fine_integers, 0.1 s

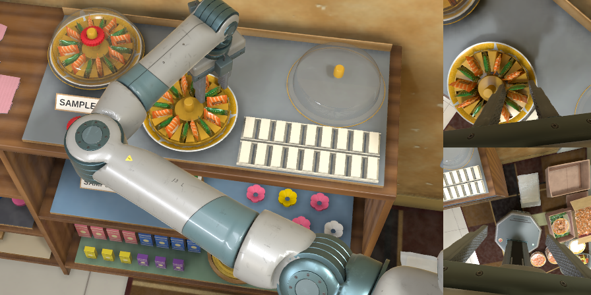R 356 64 1145, 0 0 -100, 0 -100 0, 128. L 450 642 896, 4 8 -100, 90 -43 0, 51. Base. Camera -352 167 2213, 44 25 -86, 47 -88 -1
35624,6427,114504,31398,0,-41,12800,44999,64216,89551,-26102,-16547,-1254,5075,0,0,0

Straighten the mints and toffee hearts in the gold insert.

35650,6450,114489,31401,1,-45,12800,45000,64285,88842,-26064,-16540,-1308,4831,-3,0,3
